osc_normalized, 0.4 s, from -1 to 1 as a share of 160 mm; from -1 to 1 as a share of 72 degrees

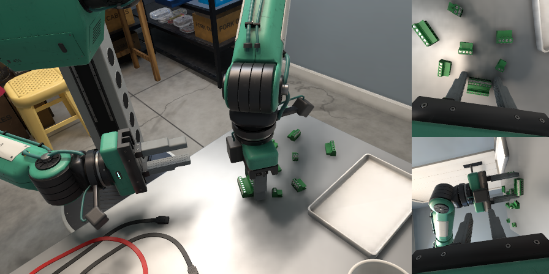R 548 424 114, -19 98 1, -1 0 -100, 29. L 540 547 14, 0 0 -100, 98 19 -1, 49. Camera 939 515 473, -76 -9 -64, -2 99 -12

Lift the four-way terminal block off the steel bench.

[0.000, 0.000, 0.000, 0.000, 0.000, 0.000, 0.47, -0.073, 0.093, 0.195, 0.005, 0.001, 0.021, 0.11]
